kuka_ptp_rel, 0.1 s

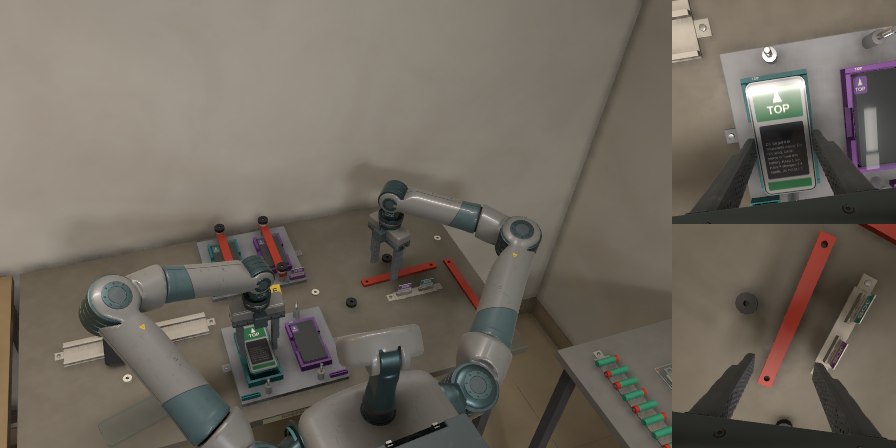R joints 113 50 -104 98 105 -91 124, 605 -325 65, -1 1 -100, -98 -21 1, 76. L joints 126 30 -113 123 115 -72 78, 465 108 64, 0 0 -100, -9 -100 0, 72. Torso joints 507. Base. Camera -544 415 1379, 68 -34 -65, -41 -91 5

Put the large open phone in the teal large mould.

R: PTP_REL {A1 -0.03, A2 0.51, A3 -0.92, A4 -0.89, A5 -0.16, A6 0.55, A7 2.34}
L: GRIP(63.3)
